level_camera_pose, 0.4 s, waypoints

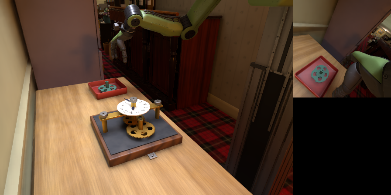R -130 254 943, 0 100 0, -61 0 79, 83, tips 15 -3 124, 23 96 125, 7 96 126, -10 40 66. Base. Camera 430, 0 44 90, 100 -1 0
R468563486500600500439500579083t500500500i500500500m500500500r500500500 B500500500

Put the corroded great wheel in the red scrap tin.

done
